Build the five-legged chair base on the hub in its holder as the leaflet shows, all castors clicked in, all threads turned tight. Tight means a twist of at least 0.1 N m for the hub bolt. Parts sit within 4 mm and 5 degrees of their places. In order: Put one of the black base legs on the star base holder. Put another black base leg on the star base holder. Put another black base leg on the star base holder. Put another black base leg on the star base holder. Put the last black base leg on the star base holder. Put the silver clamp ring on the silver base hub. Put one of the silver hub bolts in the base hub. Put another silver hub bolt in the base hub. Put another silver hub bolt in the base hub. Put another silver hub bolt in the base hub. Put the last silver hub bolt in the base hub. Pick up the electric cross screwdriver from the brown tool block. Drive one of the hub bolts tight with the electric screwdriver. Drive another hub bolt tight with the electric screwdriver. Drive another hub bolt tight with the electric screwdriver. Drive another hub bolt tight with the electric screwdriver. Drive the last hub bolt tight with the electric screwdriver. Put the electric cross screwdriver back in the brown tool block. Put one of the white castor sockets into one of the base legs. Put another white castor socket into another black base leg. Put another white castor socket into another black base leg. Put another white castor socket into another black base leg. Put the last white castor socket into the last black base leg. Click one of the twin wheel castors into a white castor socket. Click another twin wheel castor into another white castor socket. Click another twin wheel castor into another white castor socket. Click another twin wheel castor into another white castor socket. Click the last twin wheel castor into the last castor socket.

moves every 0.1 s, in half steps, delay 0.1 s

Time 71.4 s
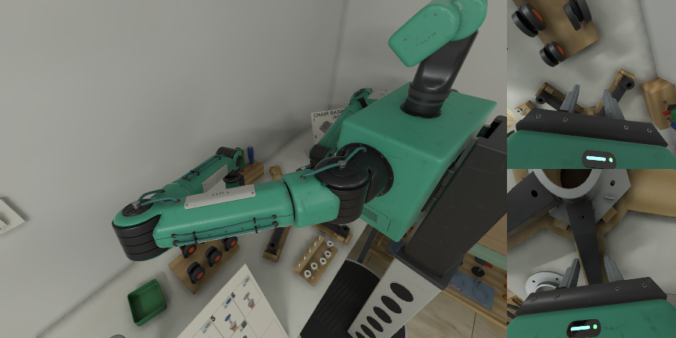C540 R559705445499600499450500586046e622624510 L472674405500600500484500599046e441596319

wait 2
R501476498e493482506
R505452504500502500500
R518434529500508500500
R535430557500516500500
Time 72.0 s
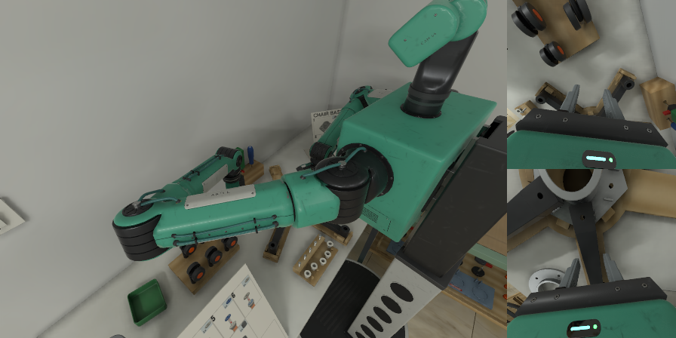C540 R559700445499600500450500587046e621621511 L472674405500600500484500599046e441596319

R549426580500524500500
R558428590501528498500
R558430597501528498500e623430506
R558432597500528500500
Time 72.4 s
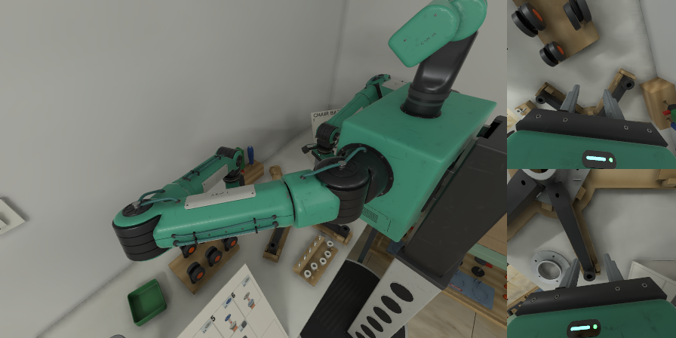C540 R568685460499600500464500593046e641609515 L472673405500600500484500599046e441596319

R556430596500528500500
R559430595501530498500
R559432595501528498500
R560432598501528498500
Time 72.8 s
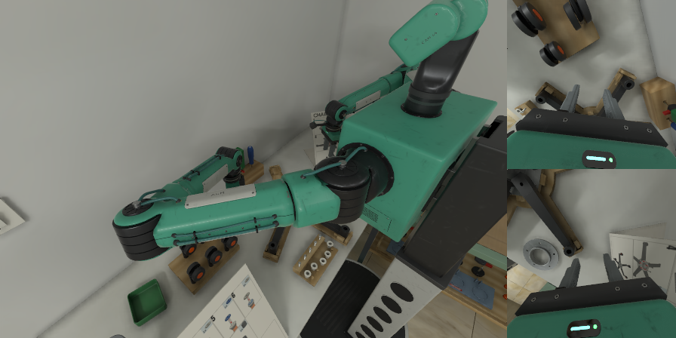C540 R580671480499600500483500599046e666597512 L472673405500600500484500599046e441595319

R558430597500528500500
R558430597502530501500
R558430597501530498500
R556432596501528498500
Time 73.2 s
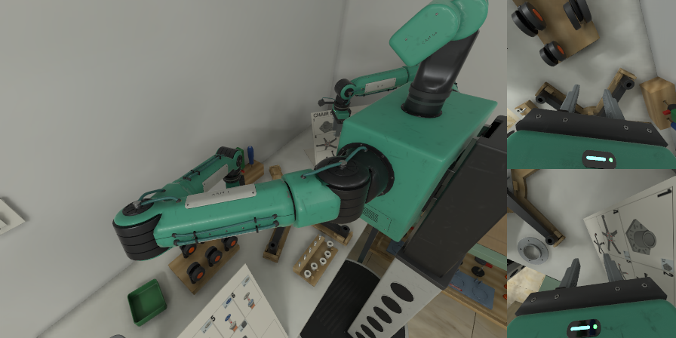C540 R592656501498600500504500600046e686591503 L472673405500600500484500599046e441595319

R556432596501528498500
R558434597501530498500e529484477
R559436599501530498500
R559446599503530499500
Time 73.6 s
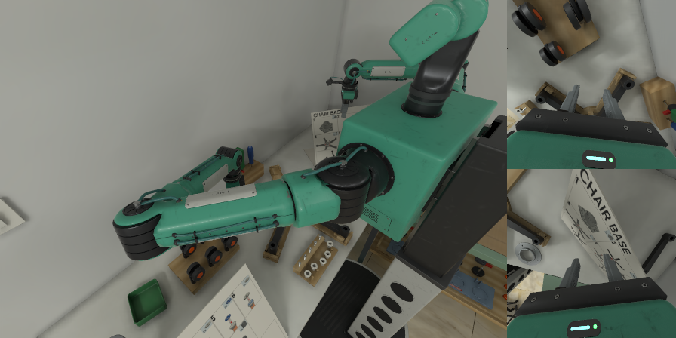C540 R604643521499600500525500597046e695589497 L472673405500600500484500599046e441596319

R551478583503524499500
R541510564501520498500
R523532535
R508534512
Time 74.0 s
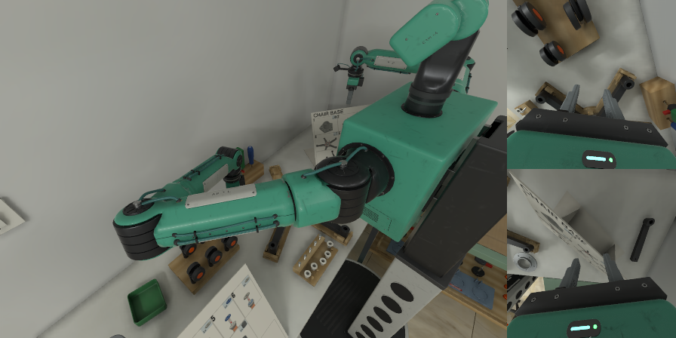C540 R615637539499600500542500591046e697588495 L472673405500600500484500599046e441596319

R501522498502500501500
hold
hold
R499498497
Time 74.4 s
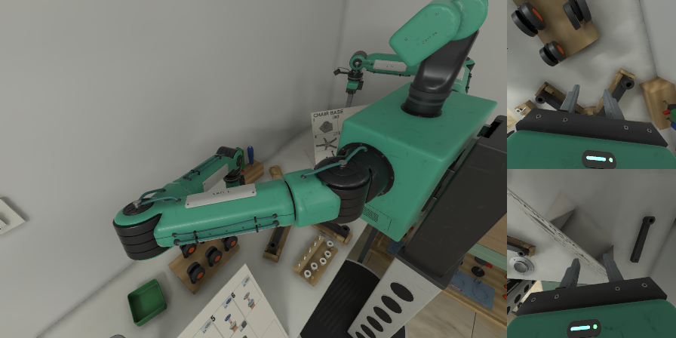C540 R616642541499600500544500590046e698589495 L472673405500600500484500599046e441596320

hold
hold
R499498497
R498496495
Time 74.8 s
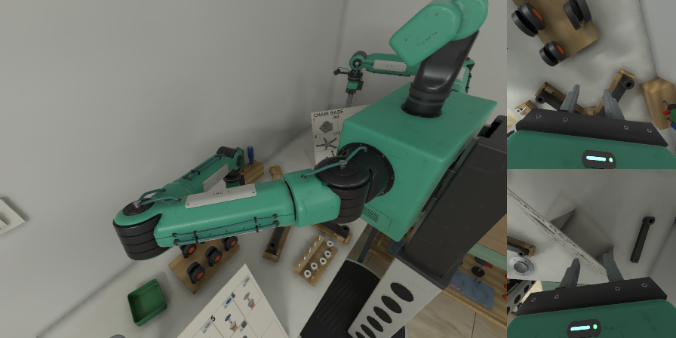C540 R616642541499600500544500590046e698589495 L472673405500600500484500599046e441596320

hold
R499498497
hold
hold
hold
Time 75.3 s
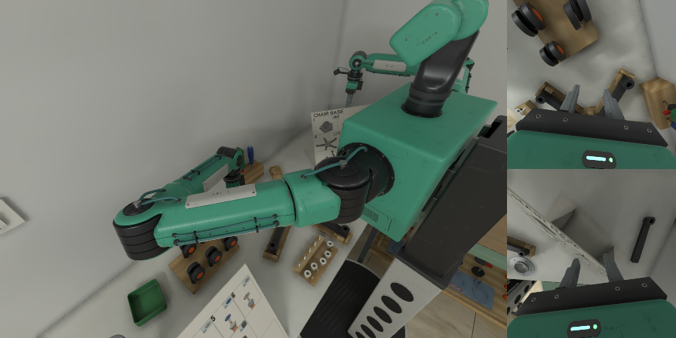C540 R615642541499600500543500590046e698589495 L472673405500600500484500599046e441596319

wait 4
R503498497
hold
hold
hold
R521494513502502505500
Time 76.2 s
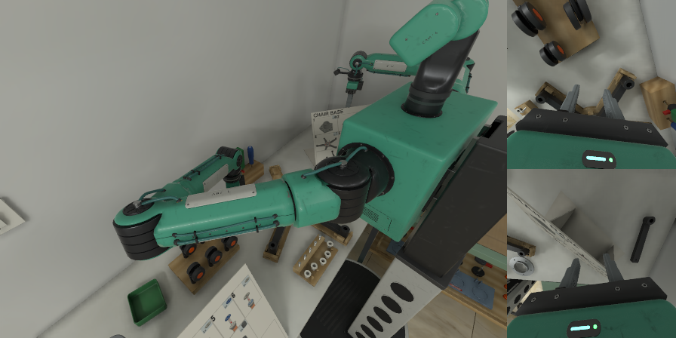C540 R616642541499600500544500590046e698589495 L472673405500600500484500599046e441596319

R546490530506506511500
R574486545510510519500
R590484554513512522500
R598484561514512523500
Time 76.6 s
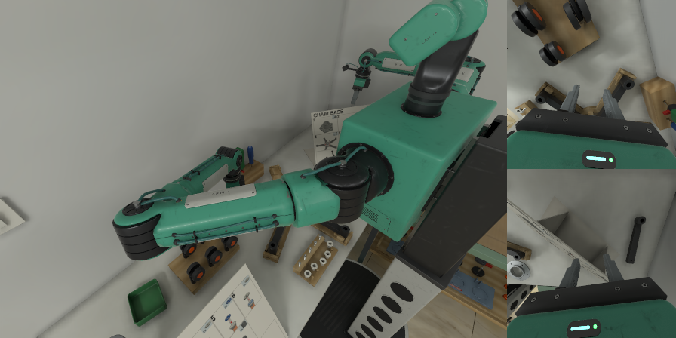C540 R627640548490599505548500588046e704590490 L472673405500600500484500599046e441596319

R597484563514512523500
R599482566516512524500
R597480563516512524500e532512457 Le501500503
R597482563517512522500
